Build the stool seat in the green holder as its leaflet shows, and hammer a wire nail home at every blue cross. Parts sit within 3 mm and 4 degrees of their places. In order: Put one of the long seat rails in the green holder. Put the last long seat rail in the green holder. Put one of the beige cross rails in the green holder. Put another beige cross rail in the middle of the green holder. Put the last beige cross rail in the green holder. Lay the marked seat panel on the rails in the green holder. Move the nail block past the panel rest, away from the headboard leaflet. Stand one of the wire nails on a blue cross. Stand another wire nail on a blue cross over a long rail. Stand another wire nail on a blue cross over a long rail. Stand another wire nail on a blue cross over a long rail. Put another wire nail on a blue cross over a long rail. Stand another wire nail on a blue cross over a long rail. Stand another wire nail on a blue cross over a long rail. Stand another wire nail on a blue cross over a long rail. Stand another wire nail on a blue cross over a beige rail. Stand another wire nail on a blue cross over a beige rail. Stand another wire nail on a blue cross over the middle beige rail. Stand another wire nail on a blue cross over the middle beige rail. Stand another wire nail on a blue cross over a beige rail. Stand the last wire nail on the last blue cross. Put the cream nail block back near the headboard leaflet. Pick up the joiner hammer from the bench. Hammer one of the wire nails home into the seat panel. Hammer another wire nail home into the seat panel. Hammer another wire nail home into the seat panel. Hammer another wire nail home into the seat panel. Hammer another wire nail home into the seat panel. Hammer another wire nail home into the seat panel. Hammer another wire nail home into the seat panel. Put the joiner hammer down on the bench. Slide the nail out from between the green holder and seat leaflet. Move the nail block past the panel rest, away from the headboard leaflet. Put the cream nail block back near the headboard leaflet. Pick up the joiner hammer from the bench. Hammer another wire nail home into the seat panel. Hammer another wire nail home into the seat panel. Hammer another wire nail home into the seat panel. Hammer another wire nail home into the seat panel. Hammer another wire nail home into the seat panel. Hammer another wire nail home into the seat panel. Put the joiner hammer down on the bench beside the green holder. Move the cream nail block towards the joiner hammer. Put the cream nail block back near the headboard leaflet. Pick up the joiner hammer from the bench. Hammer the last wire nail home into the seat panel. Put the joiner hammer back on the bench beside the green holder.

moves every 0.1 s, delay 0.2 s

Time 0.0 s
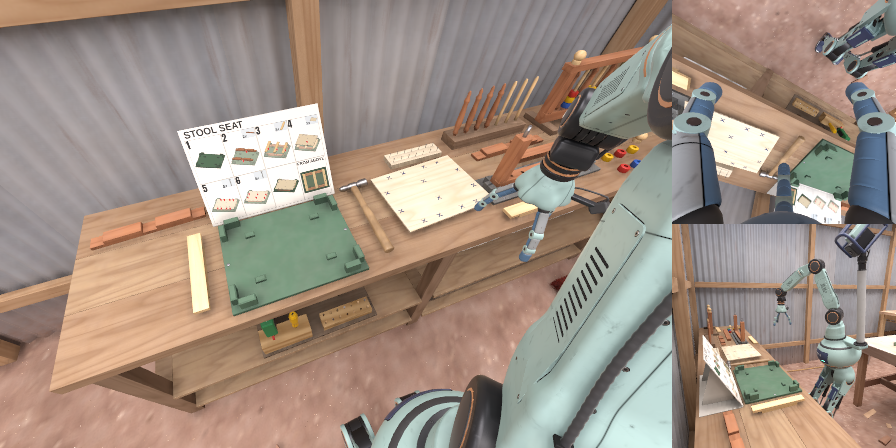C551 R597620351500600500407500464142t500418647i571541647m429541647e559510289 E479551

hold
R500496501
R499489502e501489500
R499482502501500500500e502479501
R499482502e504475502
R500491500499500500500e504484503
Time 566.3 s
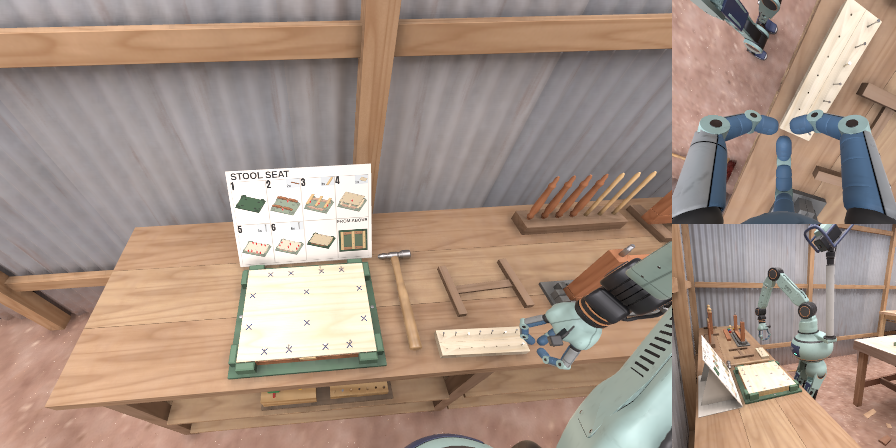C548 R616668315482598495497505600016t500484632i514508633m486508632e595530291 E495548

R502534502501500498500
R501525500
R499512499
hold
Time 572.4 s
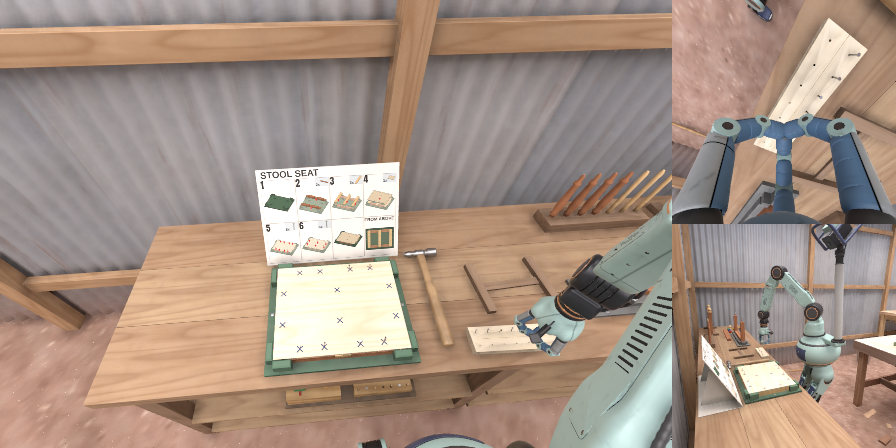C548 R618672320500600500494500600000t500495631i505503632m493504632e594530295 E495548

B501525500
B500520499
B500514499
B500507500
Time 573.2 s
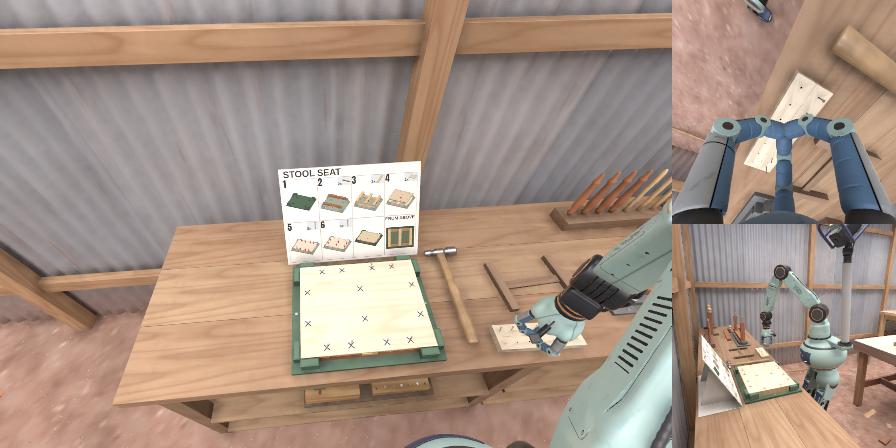C548 R618672320500600500494500600000t500495631i505503632m493504632e591530295 E495548

hold
R499489500500499500500
R497477502500497500500
R486471506500490500500
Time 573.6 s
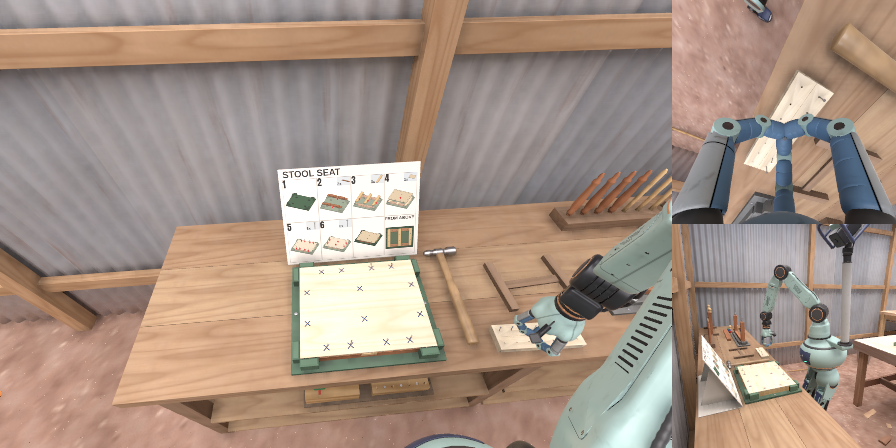C548 R618672320500600500494500600000t500495631i505503632m493504632e592530295 E495548

R473473512500481500500
R463483517500472500500
R457495520499467500500
R456500521500466501500
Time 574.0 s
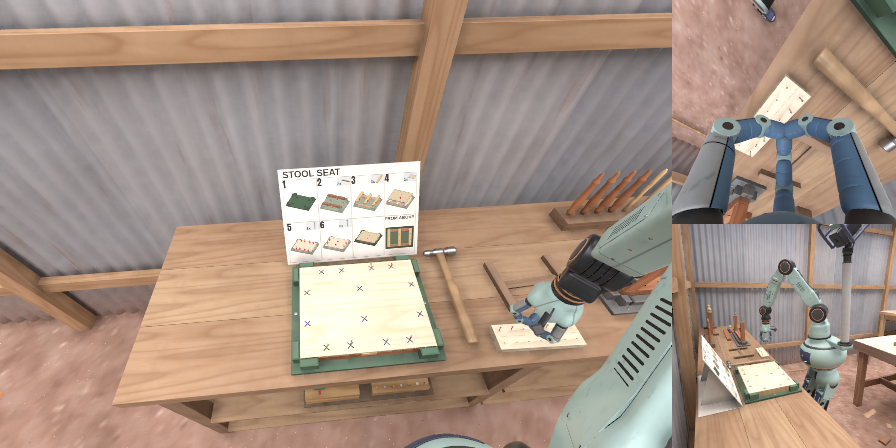C548 R609660324500600500473500596000t500495631i505503632m493504632e583523290 E495548

R456500521500466501500
R455500520500466501500
R454500521500466501500
R455500521500466501500i477489478m524488472
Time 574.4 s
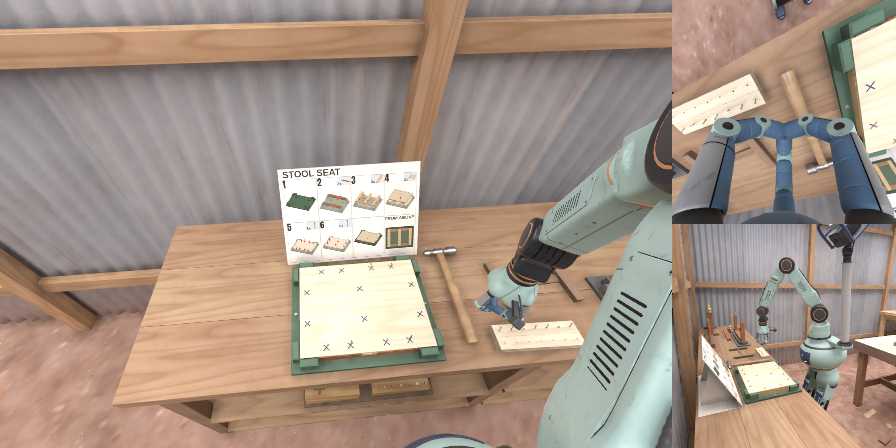C548 R590660333501600500429501570000t500495631i505503632m493504632e572521294 E495548

R455500521500466501500
R455500521501466501500
R454500521501466501500
R455500521500466501500
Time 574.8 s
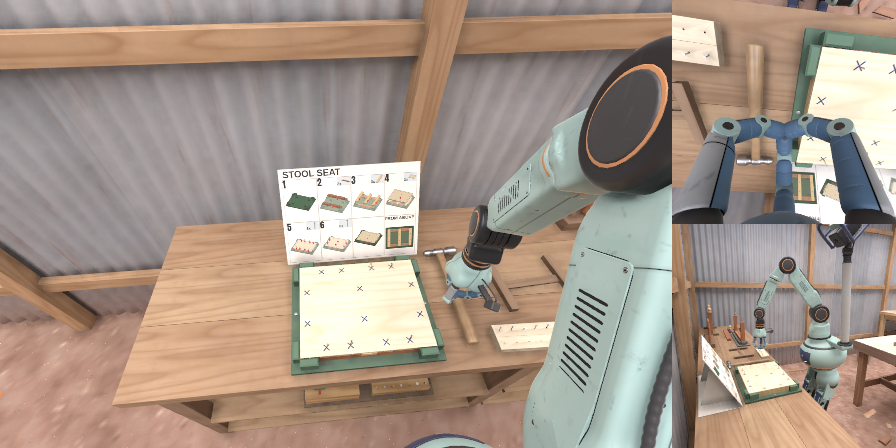C548 R572660340501600499405501532000t500495631i505503632m494504632e562522298 E495548

R455501521500466501500
R456501521500466501500
R455500521501466501500
R455500521501466501500
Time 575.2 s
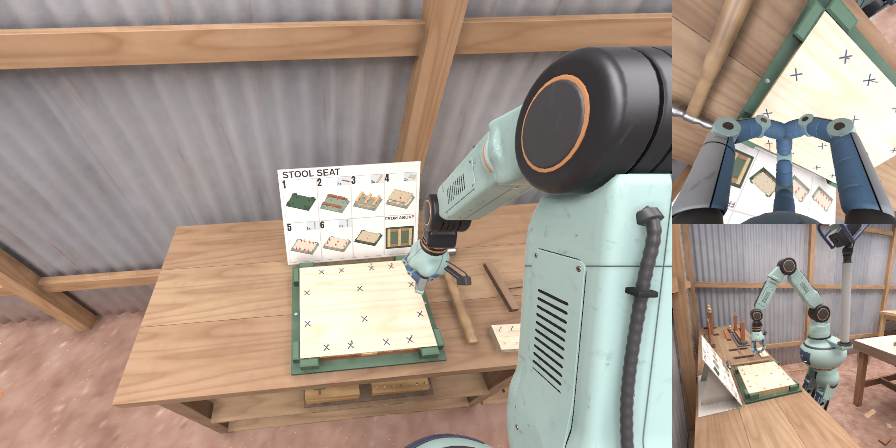C548 R550660350500600500403500474000t500495631i505503632m494504632e552525302 E495548

R455500521500467500500
R455500521500466500500
R455500521500466501500
R455500521500466501500
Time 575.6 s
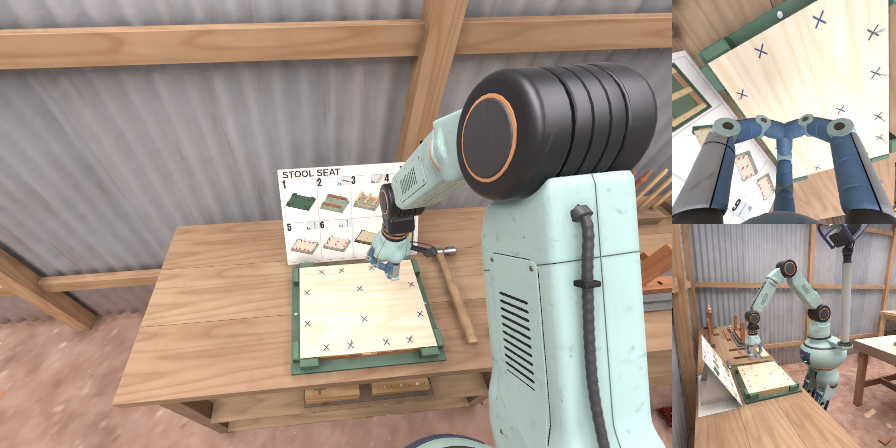C548 R529660359501600500429500429000t500495631i505503632m494504632e542529306 E495548

R456501520500467501500
R459508519500469501500
R465517516501474501500i477489479m525488471
R480526510501485501500
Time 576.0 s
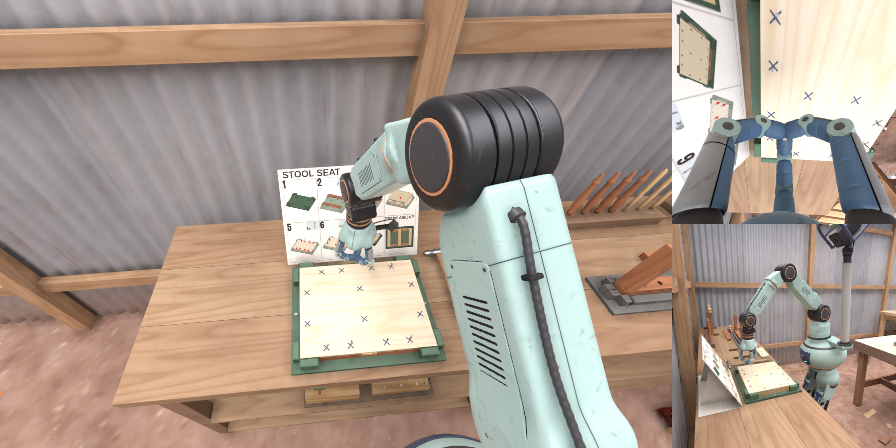C548 R510660368500600499473500404000t500495631i505503632m494504632e532535310 E495548

R494531503501495501500
R501529500
R501523500
R500512500
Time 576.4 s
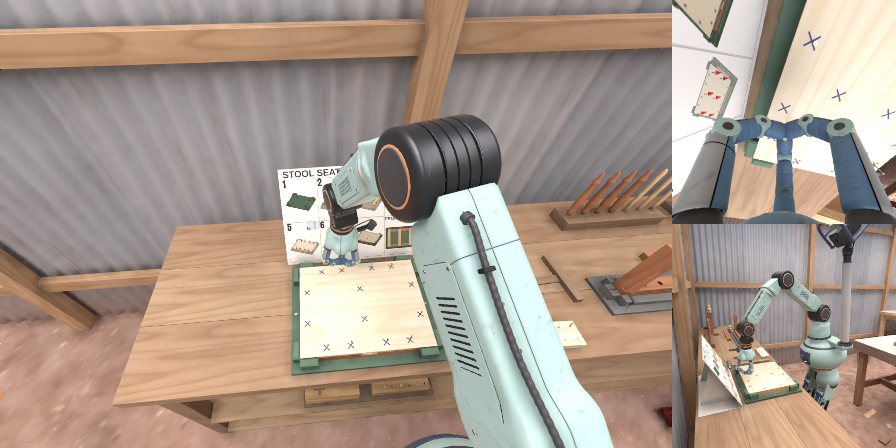C548 R502672371500600500493500400000t500495631i505504632m494504632e526545316 E495548

R500504500
hold
hold
hold
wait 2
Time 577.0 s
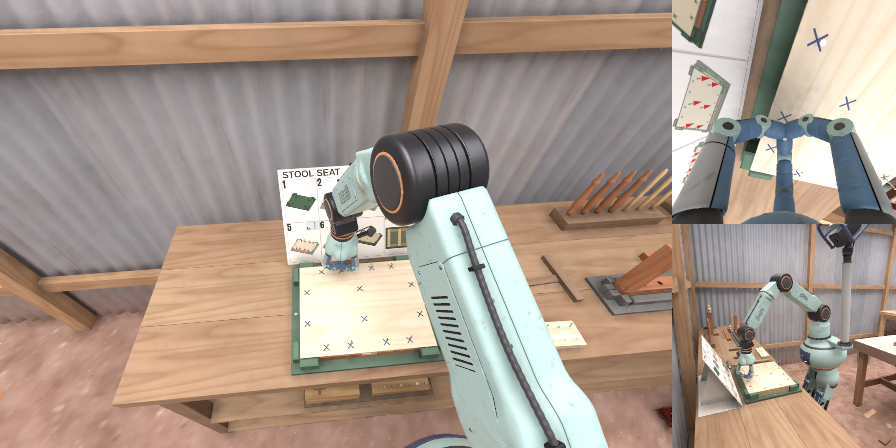C548 R502677372500600500492500400000t500495631i505504632m494504632e525549318 E495548

hold
R501500500
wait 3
R501504501
R501508501
R501509501
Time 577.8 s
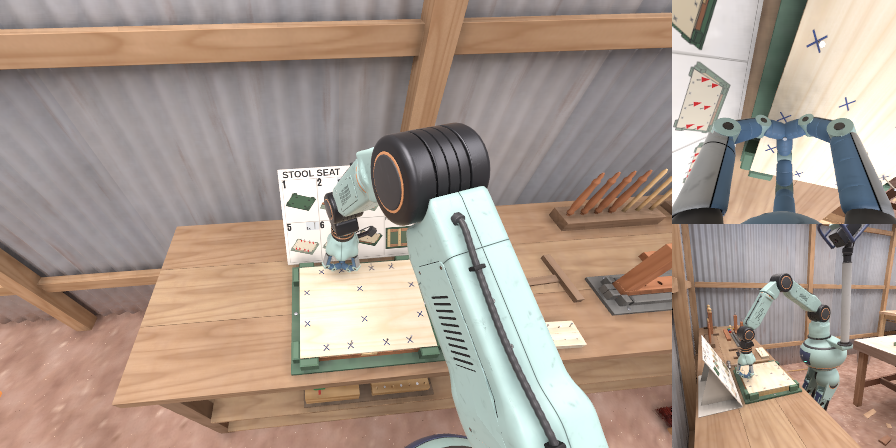C548 R503677372500600500492500400000t500495631i505504632m494504632e525549318 E495548

R500507500
R500506500
R500507499
R500510499
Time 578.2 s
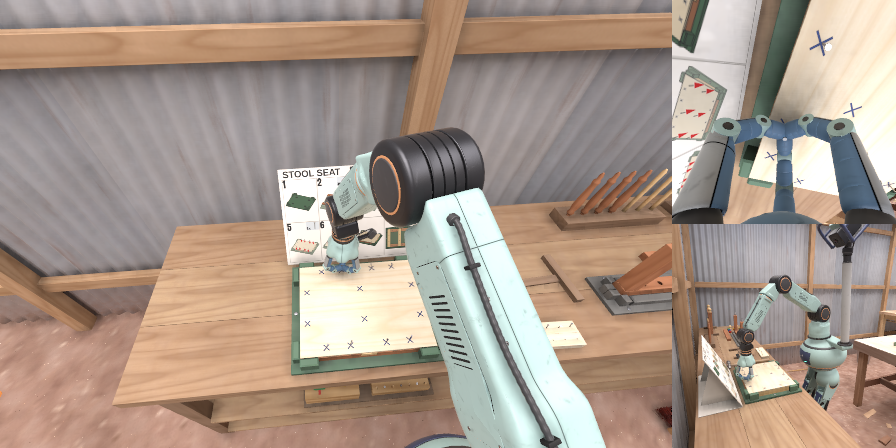C548 R503680372500600500492500400000t500495631i505504632m494504632e525551319 E495548

R500512499
Rt500516486i477486475m522486476
hold
hold
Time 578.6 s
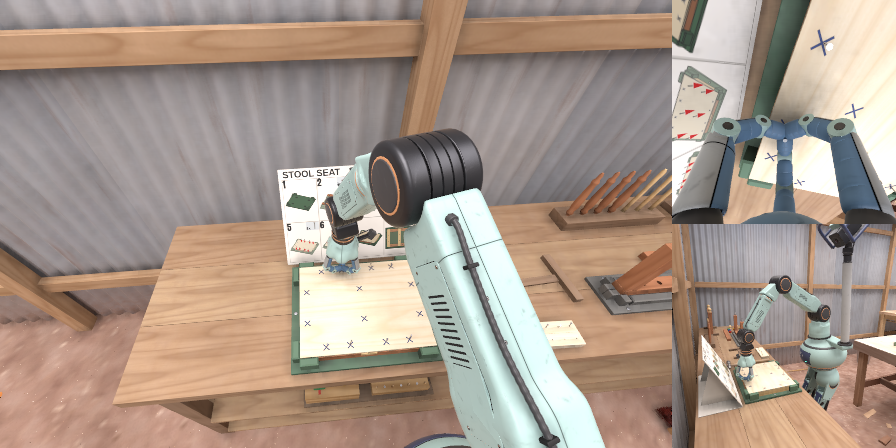C548 R503680373499600501492501400000t500495631i505504631m494505631e525552320 E495548

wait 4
R500511499
R500512499
R501513499
hold
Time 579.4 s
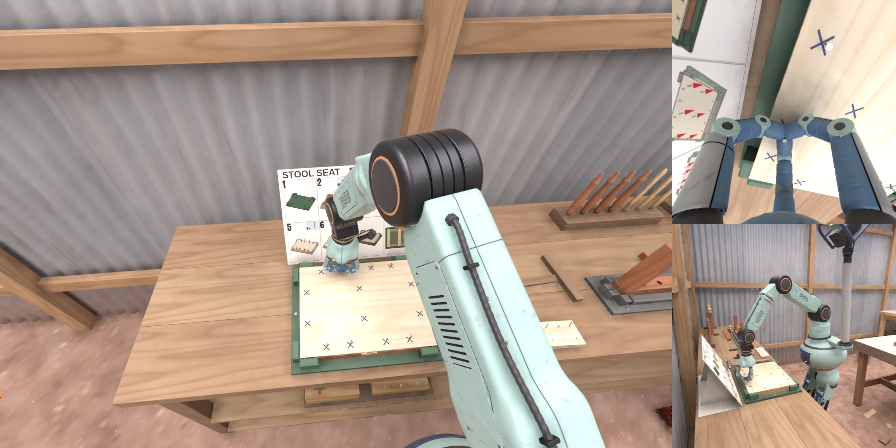C548 R503680373499600501492501400000t500495631i505504631m494504631e525552320 E495548

R500512498i477486477m521487478
hold
hold
hold
